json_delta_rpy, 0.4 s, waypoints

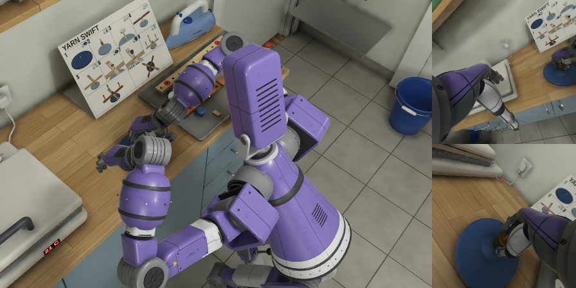R 516 8 70, 0 -2 -100, 98 21 -1, 34, tips 15 22 124, 24 71 125, 6 71 126, -10 41 61. L 375 279 336, 0 0 -100, -100 0 0, 96, tips 15 12 123, 21 -106 124, 4 -106 125, -13 -107 122. Base. Camera -130 843 1465, 25 -55 -80, -86 -50 8

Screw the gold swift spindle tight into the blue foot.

{"right": {"position": {"x": -0.2, "y": -1.0, "z": 0.0}, "rotation": {"roll": 0.8, "pitch": -0.1, "yaw": 43.3}, "thumb": {"thumb_x": 0.2, "thumb_y": -0.4, "thumb_z": 0.0}, "index": {"index_x": 0.1, "index_y": -0.3, "index_z": 0.1}, "middle": {"middle_x": 0.0, "middle_y": 0.1, "middle_z": 0.0}, "ring": {"ring_x": 0.0, "ring_y": -0.5, "ring_z": 4.3}}, "left": {"position": {"x": 0.2, "y": 0.0, "z": 0.0}, "rotation": {"roll": 0.1, "pitch": 0.0, "yaw": 0.0}}, "base": {"forward": -0.2, "left": -0.1, "turn_left": 0.0}}
